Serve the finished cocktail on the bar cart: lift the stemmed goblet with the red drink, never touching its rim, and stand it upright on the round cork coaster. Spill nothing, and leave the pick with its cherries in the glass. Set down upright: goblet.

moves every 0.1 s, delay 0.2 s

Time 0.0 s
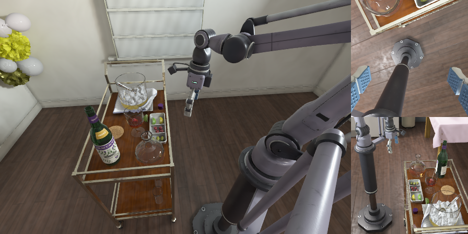C543 R518597373489599495531508595106

hold
R495503503501500502500
R488507508502499506500
R479512515503498511500
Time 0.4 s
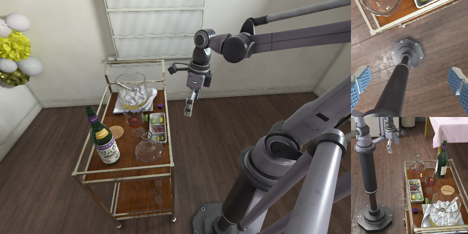C543 R518597373489599495531508595106

R471518522505497515500
R466522526506497517500
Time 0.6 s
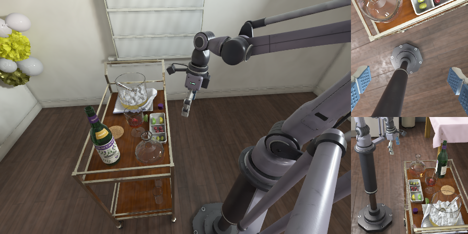C543 R513600376481598497528508595106

R465524528506497517500
R464525528506498517500
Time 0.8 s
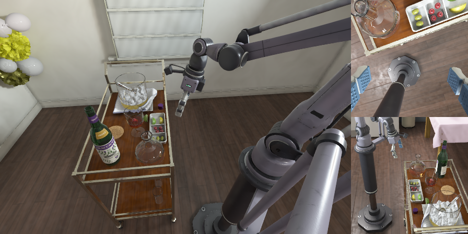C543 R508603381472596500526508596106

R464525527506498517500
R464526526506497517500
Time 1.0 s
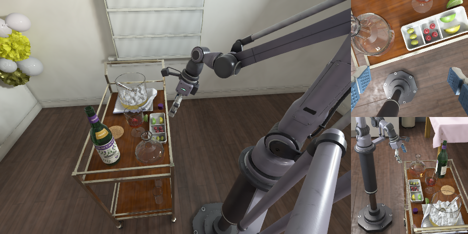C543 R500609387460592503523507597106

R464527525506497518500
R464527522506497518500
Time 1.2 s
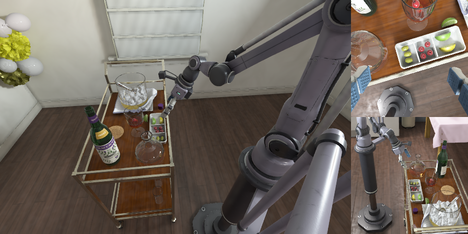C543 R492615393449586506521505598106

R465526518506497517500
R470522512505498515500
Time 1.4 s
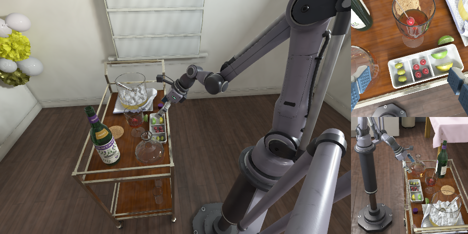C543 R484621398437577508518504598106

R478516507503498512500
R487509503502499507500
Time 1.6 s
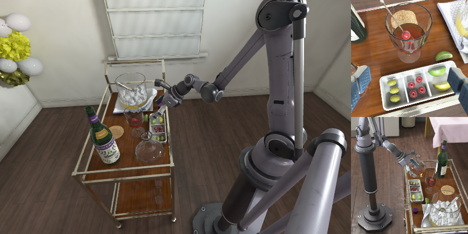C543 R475628402426567511515501599106

R495504502
R499501500
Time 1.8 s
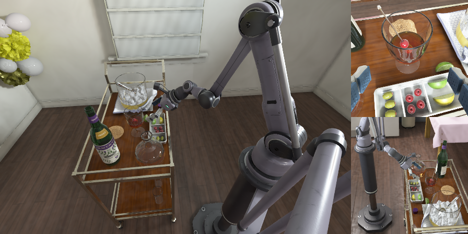C543 R473630403423562511514500599106

hold
hold
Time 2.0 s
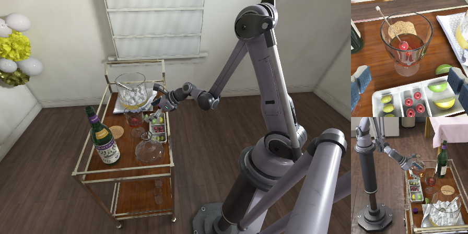C543 R472630403422562511514500599106

R495502500
R489506500500499500500
R481511500
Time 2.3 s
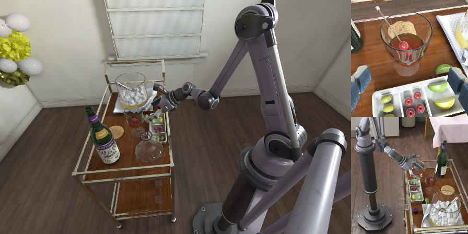C543 R472630403422562511514500599106

R474516501
R472519502
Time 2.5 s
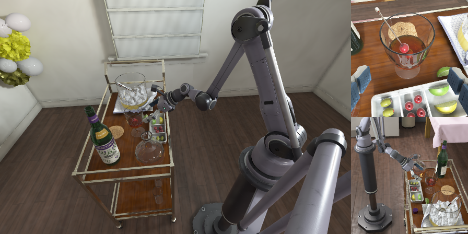C543 R469632403422562511513500599106

R474519502
R478516502
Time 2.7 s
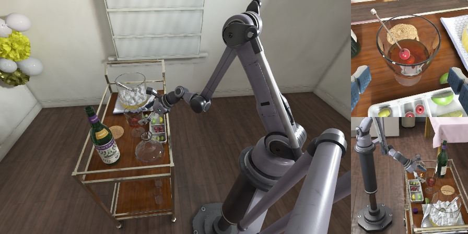C543 R461637404422562510513500599106

R481514502500499500500
R486511502
